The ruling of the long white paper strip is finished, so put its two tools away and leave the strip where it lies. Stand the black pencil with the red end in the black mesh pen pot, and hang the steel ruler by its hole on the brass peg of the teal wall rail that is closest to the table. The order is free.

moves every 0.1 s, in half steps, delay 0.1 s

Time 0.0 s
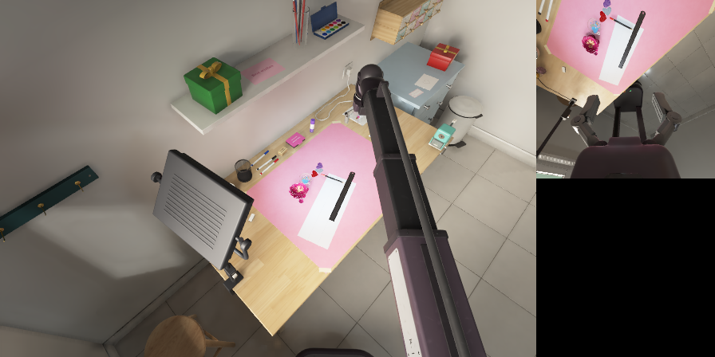C555 R578691447500600500600500499070e577642422

hold
R502500501500498500500
R502500504502494501490
R502500507502486504500
R502500510502478507484
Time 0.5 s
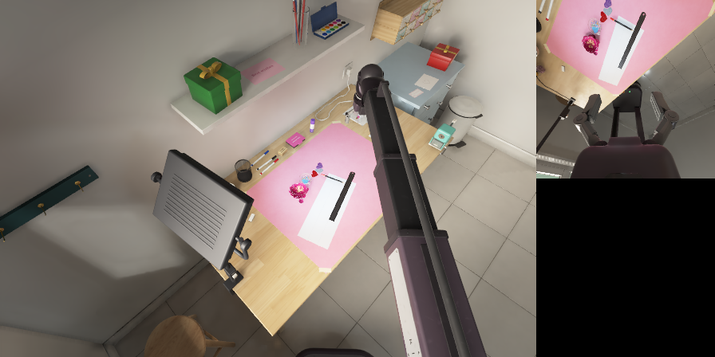C555 R579691447499600501600501502062e577642422

R504500514504470508500
R507498516505466509485
R506498518508464509500
R506498518510464510485
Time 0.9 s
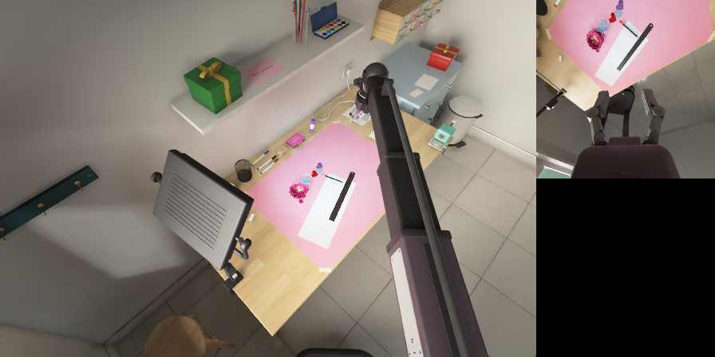C555 R580690450493600503597506524042e581642424

R506498518509464507500
R506496518509464507486
R506496518511466509500
R508496519511466509492
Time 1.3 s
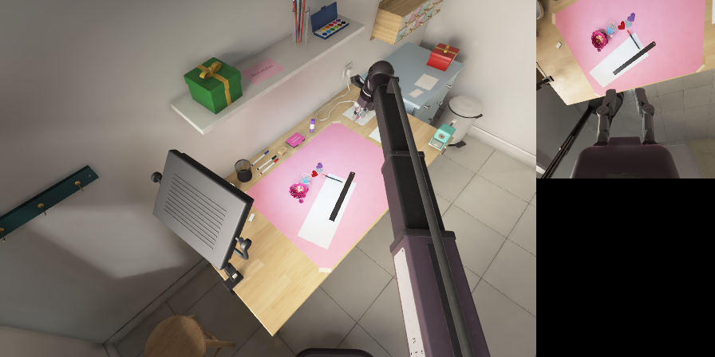C555 R581690454485599507586509550023e585642426

R508496519512464507500
R506496518513464506500
R506496518513466506500
R508496519515466507500
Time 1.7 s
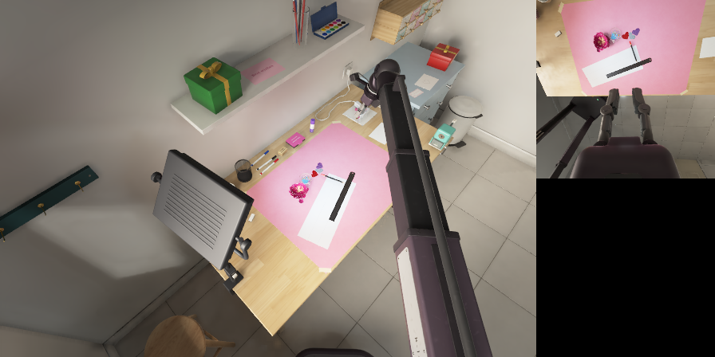C555 R582689458478597511570508571018e590642428

R508496519513468506500
R507494516512472504500
R504494514510478503500
R504496508509484502500
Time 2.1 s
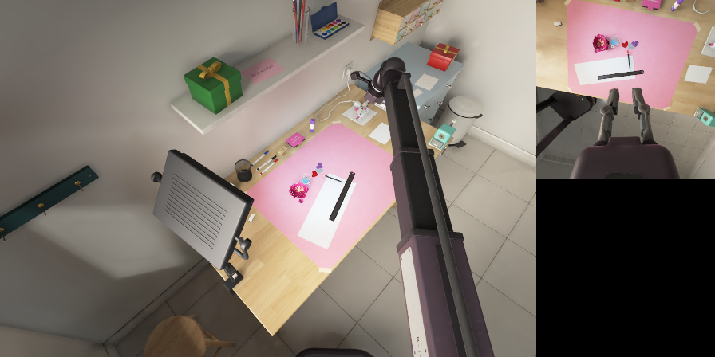C555 R584688462471595515552502586018e594642430

hold
R502500501502498501500
hold
hold
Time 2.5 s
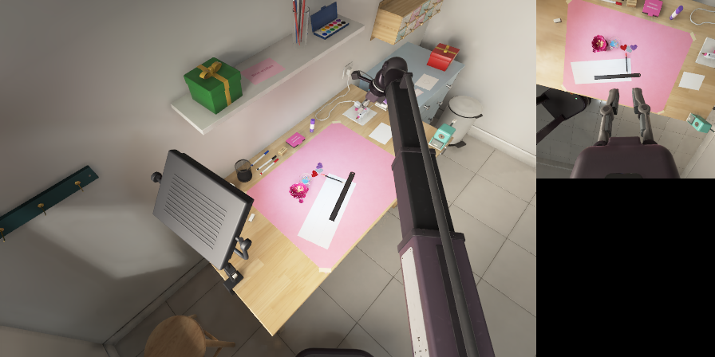C555 R585688463470594516547500588018e596642430

hold
R500502500
R500506500
R500512500e498512499
R500520500e498520499
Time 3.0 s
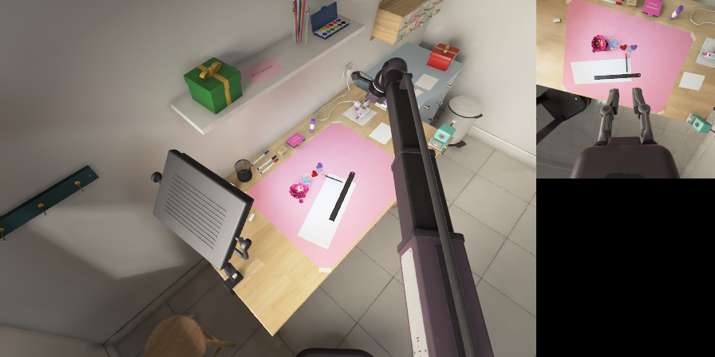C555 R585688463470594516547500588018e596642431

R500528500e498528499
R500534500e498534499
R500540500e498538499
R500544500e497542500
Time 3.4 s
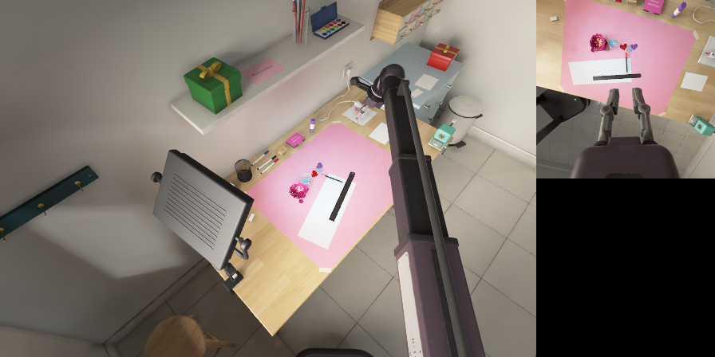C555 R585695463470594516547500588018e596648431

R500550500e497544500
R500556500e496544502
R500558500e496544502
R500556500e497544500
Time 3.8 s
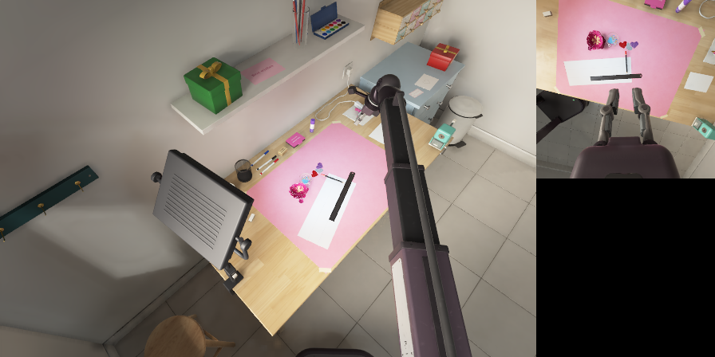C555 R585705463471594515547500588018e595658431

R500558500e497544500
R500556500e498544499
R500554500e500544500
R500556500e498544499
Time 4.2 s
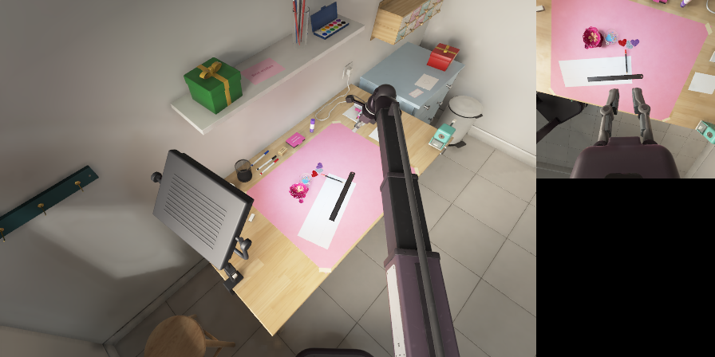C555 R585715463471594515547500588018e595668431

R500556500e497544500
R500556500e497544500
R500558500e497544500
R500558500e497544500
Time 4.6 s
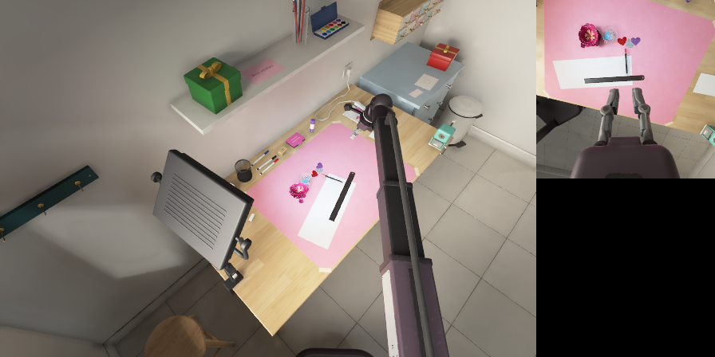C555 R585724463471594515547500588018e595678431

R500554500e500544500
R500556500e500544500
R500556500e498544499
R500558500e497544500
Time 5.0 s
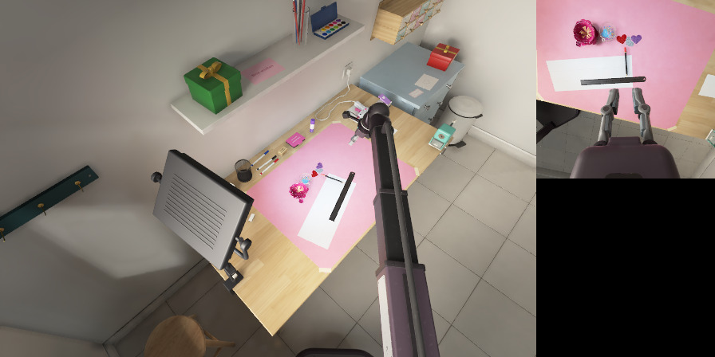C555 R585735463471594515547500588018e595688431

R500554500e500544500
R500554500e500544500
R500556500e498544499
R500556500e497544500
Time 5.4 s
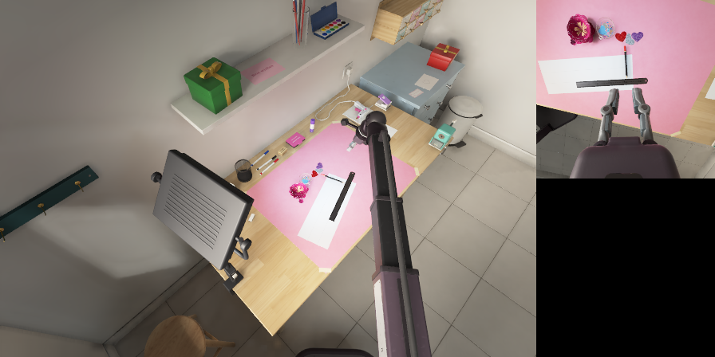C555 R584745463471594515547500588018e595698431

R500556500e498544499
R500556500e500544500
R500558500e497544500
R500556500e498544499
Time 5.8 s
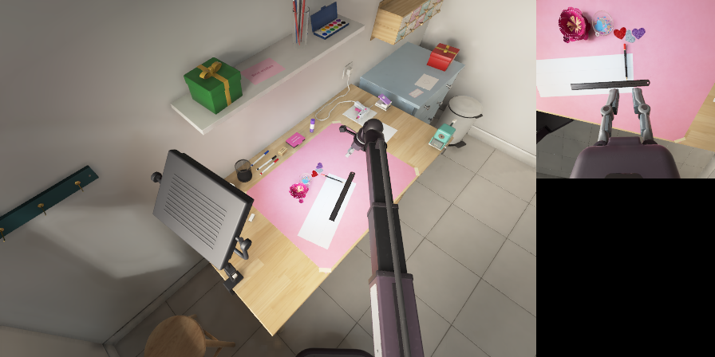C555 R584755463471594515547500588018e595708431

R500558500e498544499
R500554500e500544500
R500554500e500544500
R500556500e500544500
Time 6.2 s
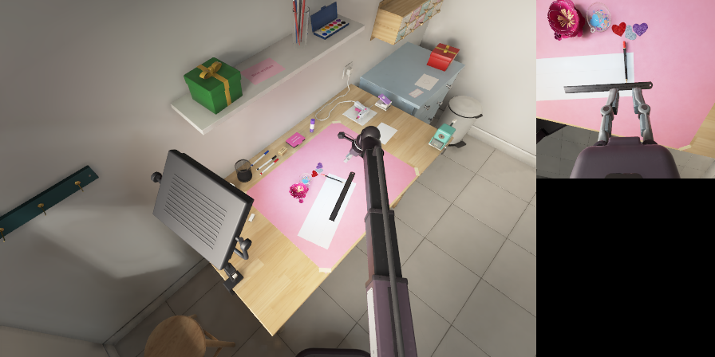C555 R584765463471594515547500588018e595718431

R500556500e498544499
R500554500e500544500
R500556500e500544500
R500556500e500544500
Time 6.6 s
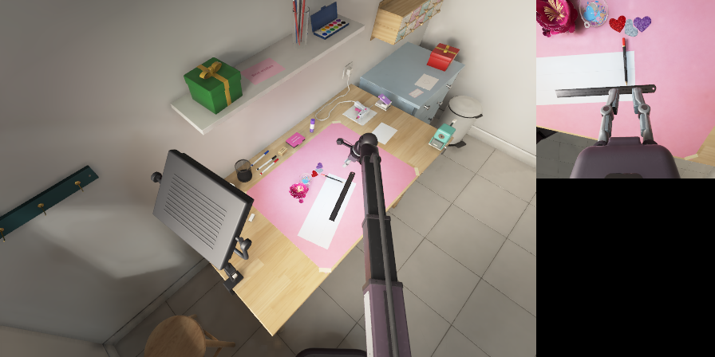C555 R584775463471594515547500588018e595728431

R500552500e500544500
R500546500e502544497
R500536500e502538497
R500526500e501526498
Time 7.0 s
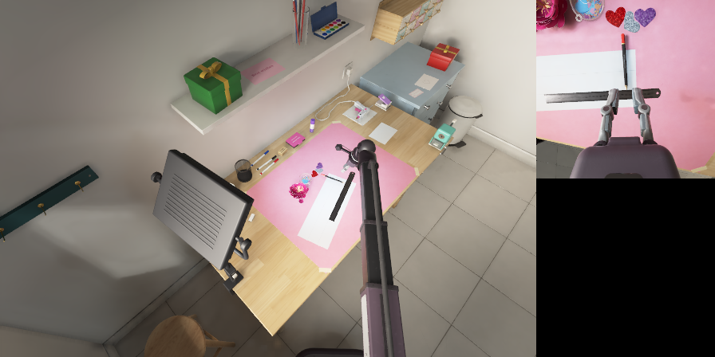C555 R584785463470594516547500588018e595738431

R501516498e500516500
R501508498
hold
hold
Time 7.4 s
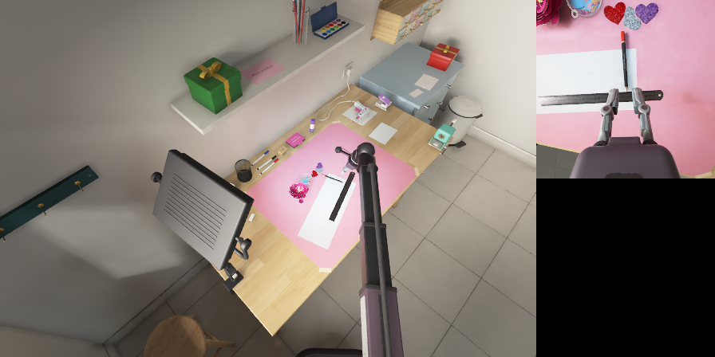C555 R584787462470594516547500588018e596742430

hold
R491502505
R480500512
R466500517
R458500520
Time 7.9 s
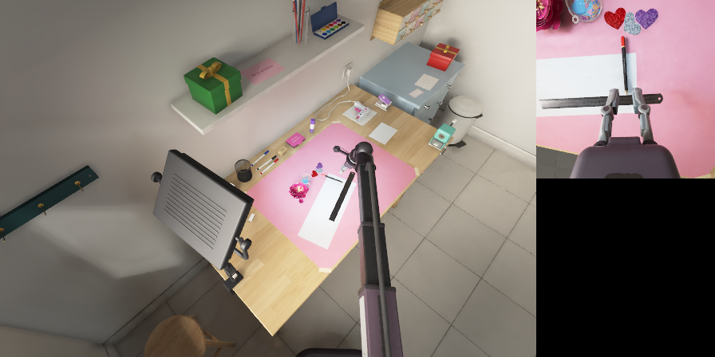C555 R582788464470594516547500588018e594742432

R462500518
R474500513
R488498506
R496498502
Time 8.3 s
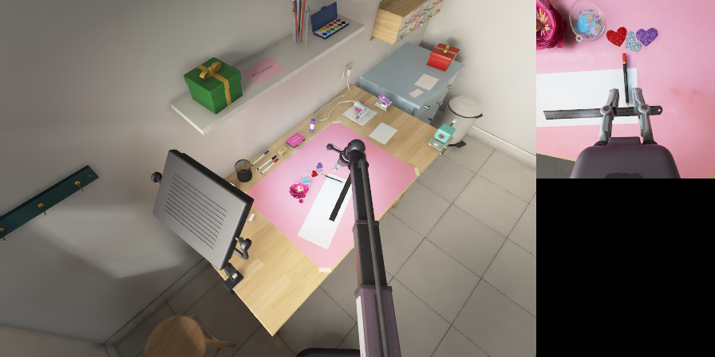C555 R575788467470594516547500588018e587742435

hold
hold
R508500496500498500500
R517500491
R531500487500496500500
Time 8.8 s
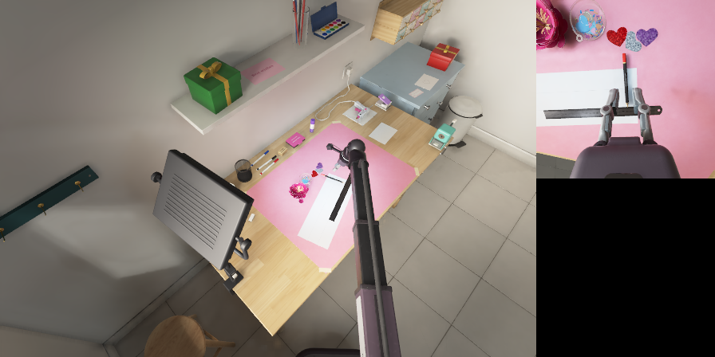C555 R576788467470594516547500589018e587742435

R538500482
R534500483500496500500
R524500489
R511500496
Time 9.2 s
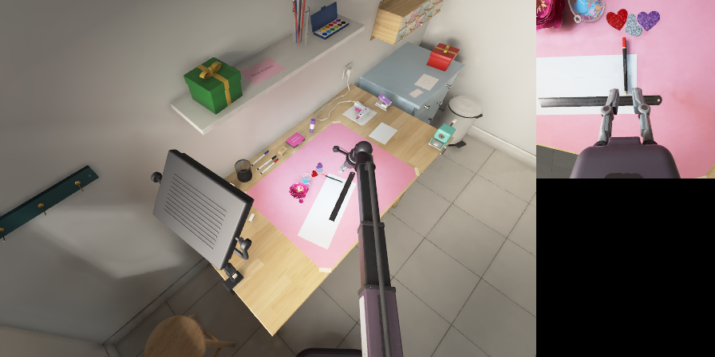C555 R583787464469594515544500590018e594742432

hold
R500500500
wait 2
R501500498
R502500497500502500500
hold
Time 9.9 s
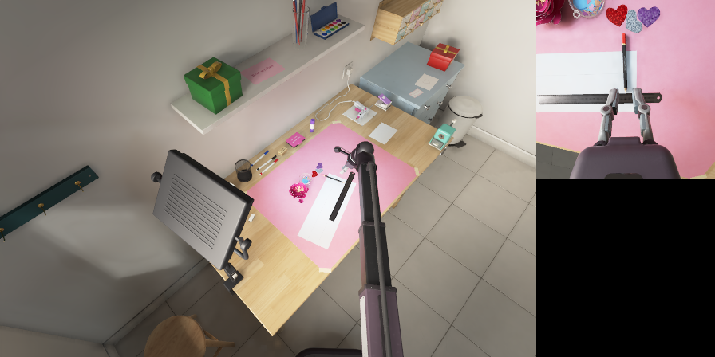C555 R584788463469594515544500590018e595742432

R501500498500502500500
R501500498
hold
hold
